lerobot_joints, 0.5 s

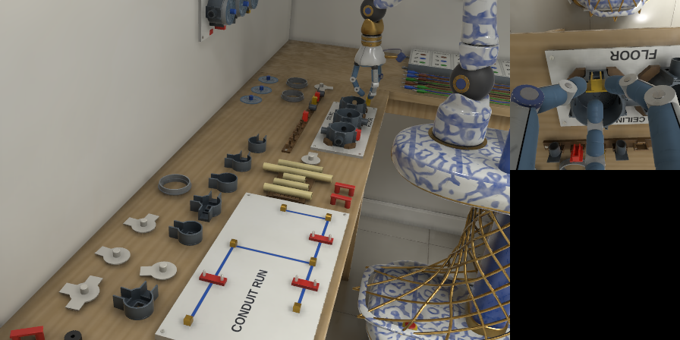R joints 34 4 12 130 -3 51 -77, 331 -119 82, -9 1 -100, 55 84 -4, 21, tips 0 -19 146, 18 10 147, -15 9 146. Torso joints 489. Base. Camera 255 1476 655, 22 -84 -49, -96 -28 5
{"j1.pos": 34.5, "j2.pos": 4.3, "j3.pos": 12.3, "j4.pos": 130.2, "j5.pos": -2.9, "j6.pos": 50.7, "j7.pos": -77.1, "grip.pos": 15, "thumb_x.pos": 0.0, "thumb_y.pos": -18.6, "thumb_z.pos": 146.2, "index_x.pos": 17.5, "index_y.pos": 10.1, "index_z.pos": 146.7, "middle_x.pos": -14.8, "middle_y.pos": 8.7, "middle_z.pos": 146.2, "t1.pos": 489.3, "forward.pos": 0.0, "left.pos": 0.0, "turn_left.pos": 0.0}

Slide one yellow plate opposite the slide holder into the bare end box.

{"j1.pos": 34.7, "j2.pos": 3.1, "j3.pos": 12.2, "j4.pos": 130.4, "j5.pos": -2.0, "j6.pos": 50.8, "j7.pos": -78.3, "grip.pos": 10, "thumb_x.pos": 0.0, "thumb_y.pos": -14.8, "thumb_z.pos": 146.1, "index_x.pos": 12.0, "index_y.pos": 7.4, "index_z.pos": 146.7, "middle_x.pos": -12.1, "middle_y.pos": 7.4, "middle_z.pos": 146.3, "t1.pos": 489.3, "forward.pos": 0.0, "left.pos": -0.2, "turn_left.pos": 0.0}
